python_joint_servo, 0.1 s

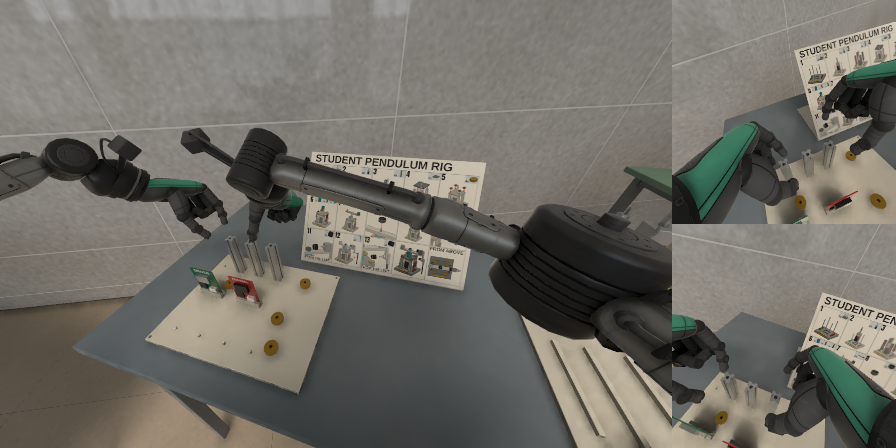R joints 101 -2 -77 80 47 -81 99, 567 205 946, 6 41 -91, 98 -18 -1, 43, tips 15 7 124, 15 87 125, 6 43 74, -10 40 66, -21 39 60. L joints 123 79 -103 97 113 -55 10, 566 318 939, -8 -42 -90, -98 19 0, 21, tips 15 -22 125, 15 -72 126, 6 -44 74, -10 -40 66, -22 -39 59. Torso joints 154. Base. Head 6 21. Camera 203 10 1209, 81 10 -57, 10 -99 -3
right.servo_j([1.768, -0.033, -1.350, 1.400, 0.825, -1.416, 1.727])
right.gripper.move(0.043)
right.move_thumb(0.015, 0.007, 0.124)
right.move_index(0.015, 0.087, 0.125)
right.move_middle(0.006, 0.043, 0.074)
right.move_ring(-0.010, 0.040, 0.066)
right.move_little(-0.021, 0.039, 0.060)
left.servo_j([2.144, 1.386, -1.802, 1.695, 1.978, -0.953, 0.168])
left.gripper.move(0.021)
left.move_thumb(0.015, -0.022, 0.125)
left.move_index(0.015, -0.072, 0.126)
left.move_middle(0.006, -0.044, 0.074)
left.move_ring(-0.010, -0.040, 0.066)
left.move_little(-0.022, -0.039, 0.059)
torso.move(0.154)
base.move(0.000, 0.000, 0.000)
head.move(0.107, 0.362)

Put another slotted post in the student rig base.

right.servo_j([1.785, -0.033, -1.384, 1.379, 0.843, -1.378, 1.738])
right.gripper.move(0.025)
right.move_thumb(0.015, 0.019, 0.124)
right.move_index(0.015, 0.074, 0.125)
left.servo_j([2.098, 1.299, -1.815, 1.586, 2.010, -0.900, 0.116])
left.move_little(-0.021, -0.039, 0.059)
